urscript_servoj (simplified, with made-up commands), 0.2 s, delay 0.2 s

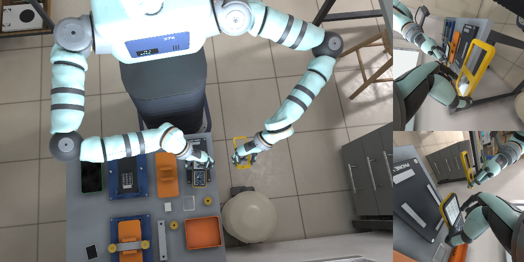R joints 86 33 -89 109 49 -58 42, 466 60 69, 48 -10 -87, 18 98 -2, 26, tips 14 13 92, 13 67 92, 5 37 53. L joints 45 76 -52 115 102 -40 -56, 474 216 74, 49 -4 -87, 7 100 0, 28, tips 13 -12 104, 13 -68 105, 5 -38 52. Torso joints 232. Camera 621 18 1179, -25 5 -97, 18 98 0
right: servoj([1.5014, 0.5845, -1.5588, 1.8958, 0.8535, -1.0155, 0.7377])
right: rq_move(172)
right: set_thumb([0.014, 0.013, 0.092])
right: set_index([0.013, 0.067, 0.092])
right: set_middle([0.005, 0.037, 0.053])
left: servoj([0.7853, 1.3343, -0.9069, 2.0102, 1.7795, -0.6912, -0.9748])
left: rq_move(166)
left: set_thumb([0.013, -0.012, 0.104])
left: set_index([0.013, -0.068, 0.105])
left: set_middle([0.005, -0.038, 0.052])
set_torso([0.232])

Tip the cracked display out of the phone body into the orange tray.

right: servoj([1.5869, 0.5207, -1.5230, 1.5771, 1.1803, -0.9832, 0.7967])
right: rq_move(219)
right: set_thumb([0.014, 0.027, 0.088])
right: set_index([0.016, 0.052, 0.086])
left: servoj([0.7836, 1.3316, -0.9085, 2.0084, 1.7770, -0.6901, -0.9756])
left: rq_move(212)
left: set_thumb([0.014, -0.034, 0.099])
left: set_index([0.015, -0.045, 0.101])
set_torso([0.233])
